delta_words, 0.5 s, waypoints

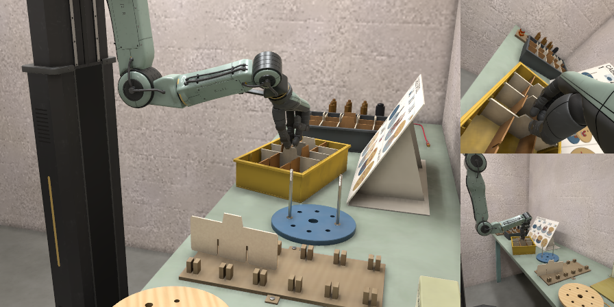R 165 419 1384, 9 100 4, 57 -9 82, 7, tips 18 45 148, 28 71 149, 8 71 148, -14 51 69. Base. Camera 541, 0 31 95, 100 0 0

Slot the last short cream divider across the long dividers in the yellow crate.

R left 27 up 32 near 78 cw 11 open 11t500493500i502505501m500504501r500498510 B500500500
